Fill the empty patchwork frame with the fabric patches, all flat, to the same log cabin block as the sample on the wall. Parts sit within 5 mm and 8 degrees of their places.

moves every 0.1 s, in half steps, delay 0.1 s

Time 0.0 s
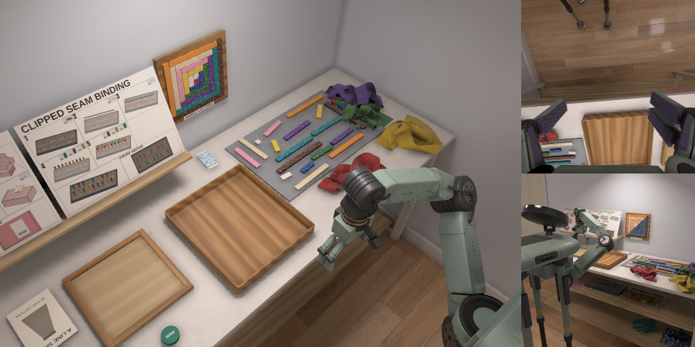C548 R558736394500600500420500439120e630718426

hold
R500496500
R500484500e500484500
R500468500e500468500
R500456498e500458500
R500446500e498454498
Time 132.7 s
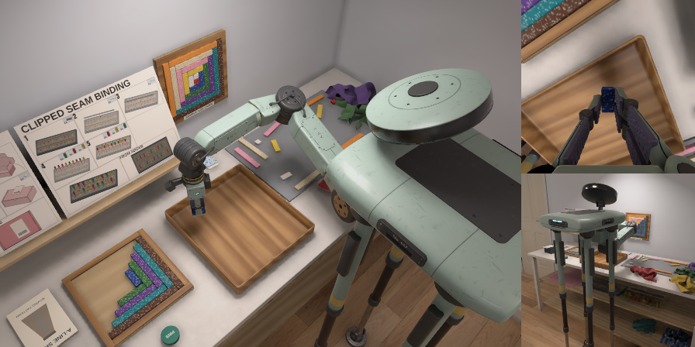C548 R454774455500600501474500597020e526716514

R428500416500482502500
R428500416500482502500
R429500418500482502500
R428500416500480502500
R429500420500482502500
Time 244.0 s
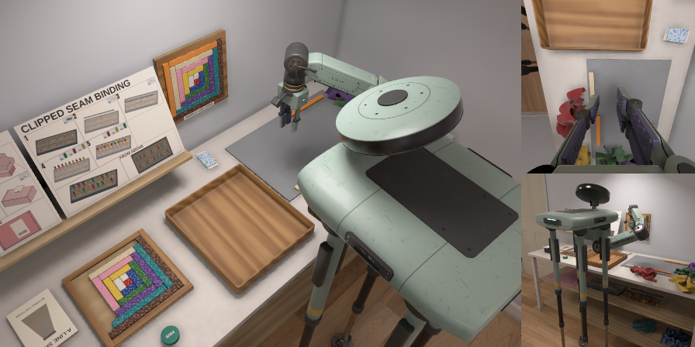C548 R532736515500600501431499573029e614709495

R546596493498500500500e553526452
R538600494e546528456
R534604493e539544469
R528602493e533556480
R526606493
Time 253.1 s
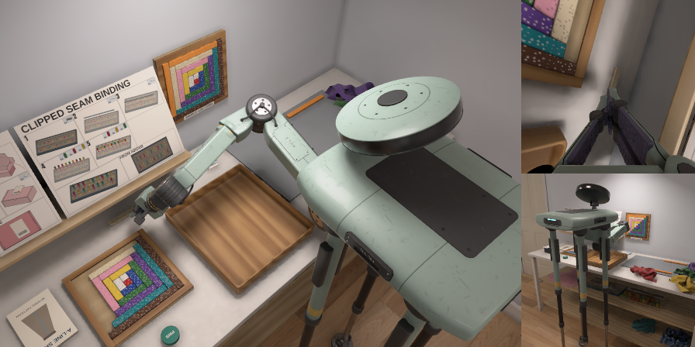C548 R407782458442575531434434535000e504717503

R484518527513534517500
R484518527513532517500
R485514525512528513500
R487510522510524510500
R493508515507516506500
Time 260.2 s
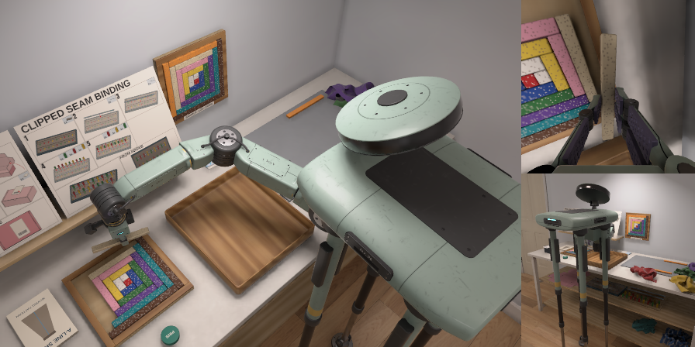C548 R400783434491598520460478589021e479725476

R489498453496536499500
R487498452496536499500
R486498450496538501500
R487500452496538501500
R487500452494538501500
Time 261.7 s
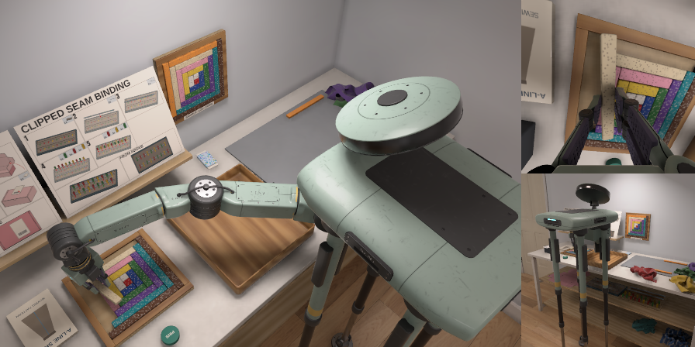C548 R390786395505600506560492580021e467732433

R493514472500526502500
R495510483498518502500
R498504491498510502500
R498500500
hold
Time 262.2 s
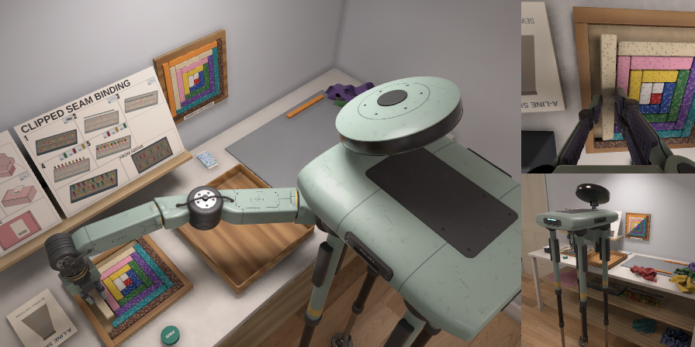C548 R388789390504600504573494568021e467734426

hold
hold
R500508500
R500514498
R502516500
R502512500
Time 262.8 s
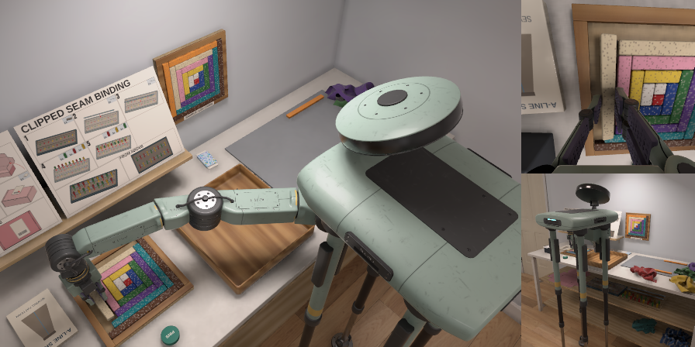C548 R388791390504600504573494568021e467735426

R506508501
R511506498
hold
hold
hold
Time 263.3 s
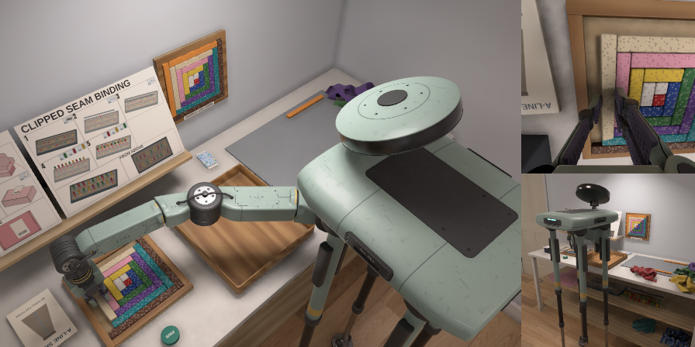C548 R390793390504600504573494568021e467735430

R500500500500500498510
R500500500500500498508
R500500498500500500500
R500500500
R500492502
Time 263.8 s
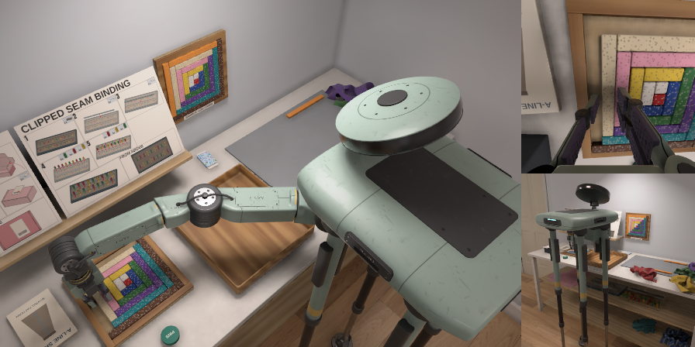C548 R390793389505600504573494568029e467736429

R500476500
R508462510500498500500
R521454527500492500500
R535448548500488500500
R548446565500484500500
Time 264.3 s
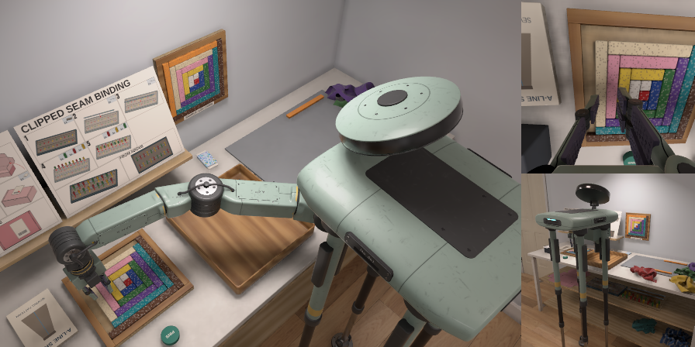C548 R393784393504600504571494571029e467732435

R560454578500482500500
R568472586498482498500
R572490588498482498500e539496620
R573498591500480498500
R574500587500480498500
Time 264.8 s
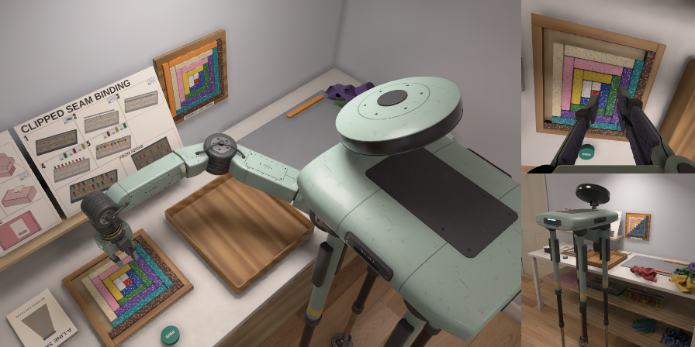C548 R410776415502600505558495581029e475725468

R574500585498482498500
R576502585498482498500
R578500586498482498500
R579500584500482498500
R581500584500480498500
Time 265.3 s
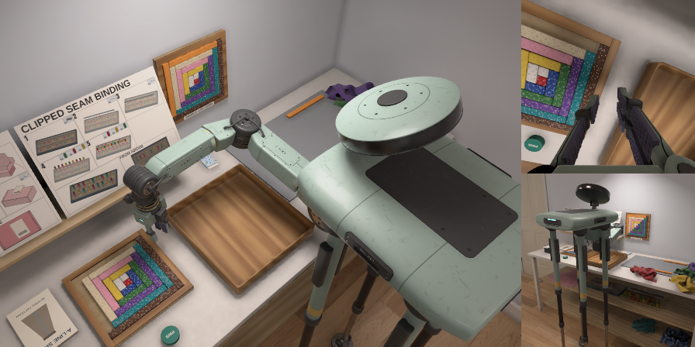C548 R430776438501600505544495590029e492724495

R581502582499480496500e584514570
R582500580498482498500e589518565
R582500580500482498500e598506559
R582500578500480498500e608482549
R582500576498482498500e614482542
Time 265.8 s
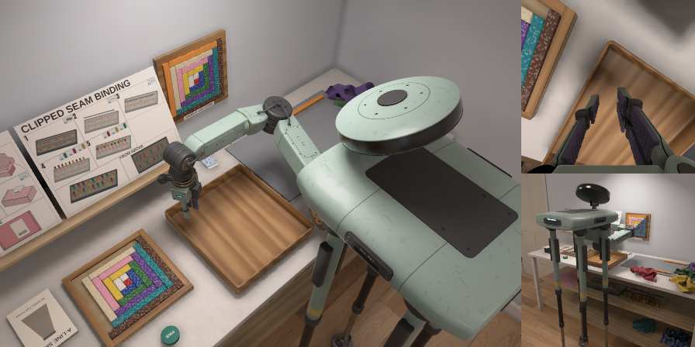C548 R452776459500600505527495596029e517726514

R584500577498482498500
R586502577498482498500
R589502575498480498500
R587500573500480498500e624508513
R587500571500482498500e629490500
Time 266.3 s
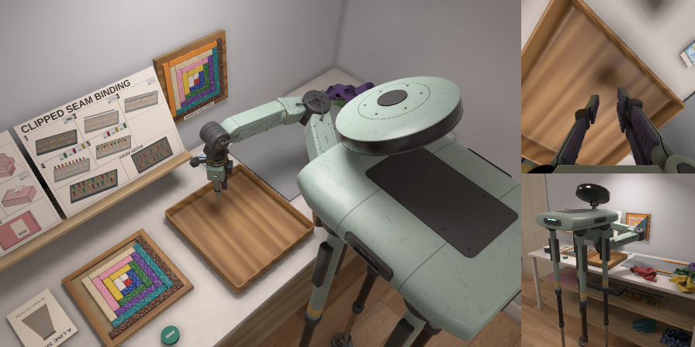C548 R474776480500600503510497599029e548727523

R589500572500482500500e627498489
R589500572498482500500e624520485
R590500570498482498500e622508474
R589500565500482498500e614494462
R591500566500482498500e607508459
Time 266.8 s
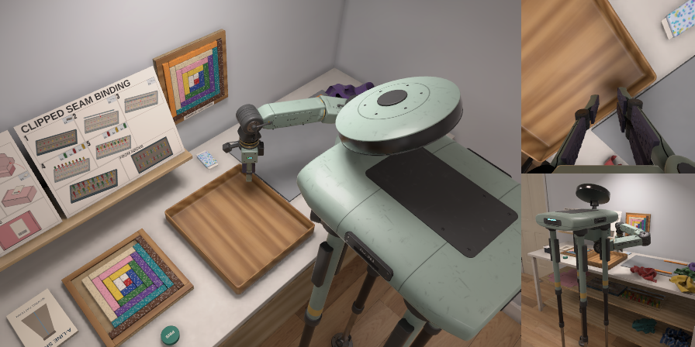C548 R498776499499600503493497600029e583728520

R593500566498482498500e606504450
R593500566498482498500e598492443
R595500564500482498500e590502441
R593500562500482498500e578500440
R593500562500482498500e575492436
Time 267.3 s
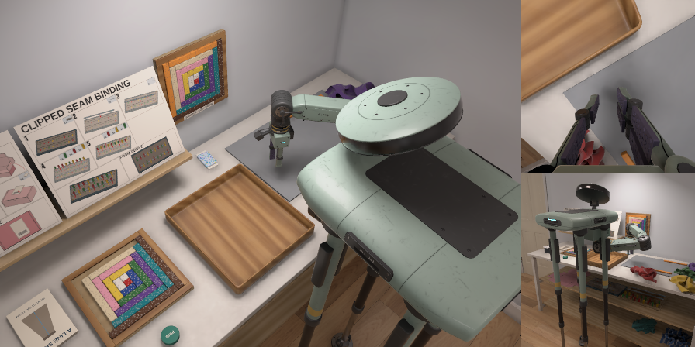C548 R524776516499600502476498597029e610729506

R596500561500480498500e561500441
R598500561500480500500
R596500561500482500500e546502446
R598500559500482498500e538482446
R599500557500482498500e530490455
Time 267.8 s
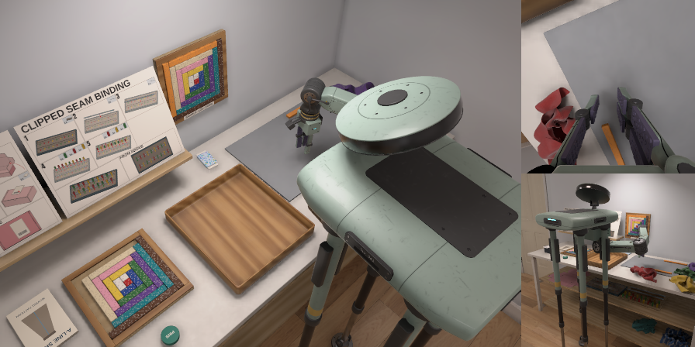C548 R549776533499600501460499591029e627730490

R597500555500482498500
R597502557500482498500
R595504554500482498500
R595518552500480498500
R588538549500480498500
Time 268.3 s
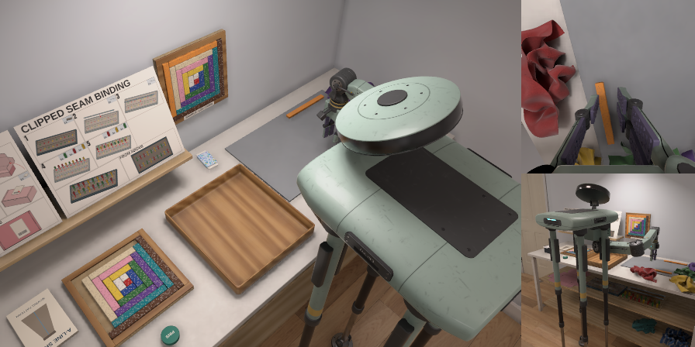C548 R576777547499600500445500583029e634732480

R577550542500482498500
R557550530502486498500
R537538520502490498500
R516522510500494500500
R507510506
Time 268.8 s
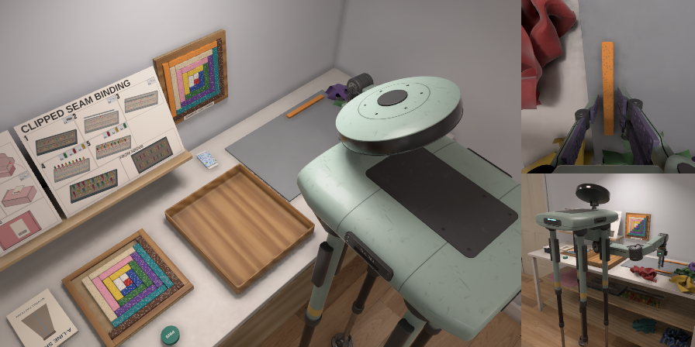C548 R592788556500600500434500575029e636738478

hold
hold
hold
hold
R500518502502498498500
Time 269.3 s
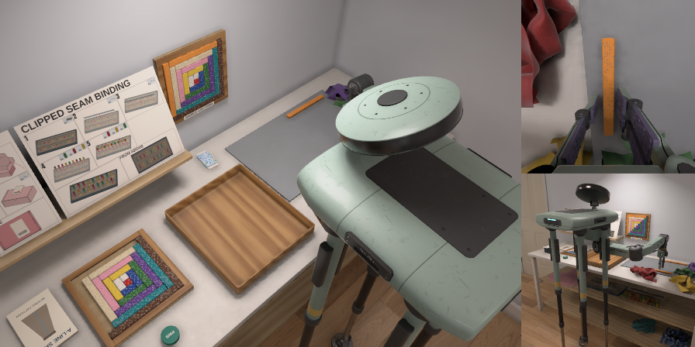C548 R592789556500600500434500575029e636739478

R500536502
R498534500
R500522500
R500510500
hold
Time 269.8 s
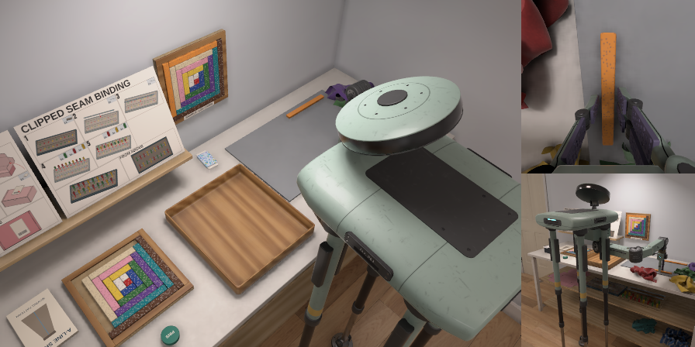C548 R592795557500600501433500574029e636742478

R500502500
R500500500500500500482
hold
hold
hold
hold
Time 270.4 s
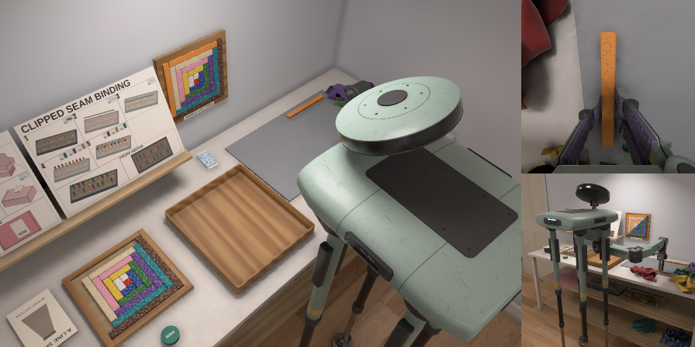C548 R592795557500600501433500574021e636742478

hold
hold
hold
hold
hold
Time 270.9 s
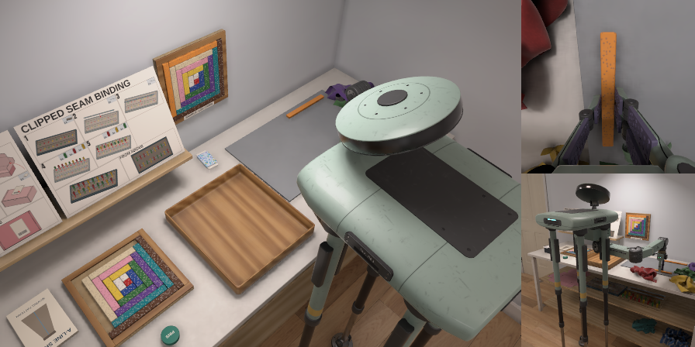C548 R592795557500600501433500574020e636742478

R500480500
R498458500
R484446490
R468442479
R450438467
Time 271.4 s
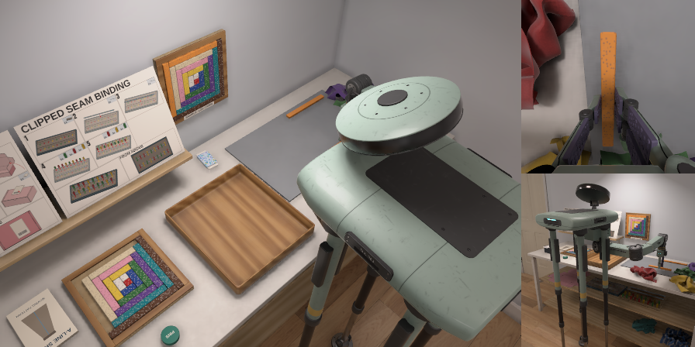C548 R590787555500600501433499574020e636738478

R433436458e492438498
R421450449e490438500
R414470443498500502500e488462508
R408488442
R406498440
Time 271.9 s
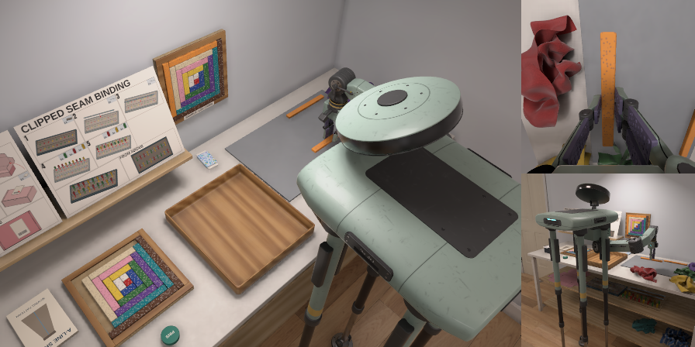C548 R570774543501600501433500574020e634726478

R404502439
R406500442
R404500439500498502500
R404500439
R404500439
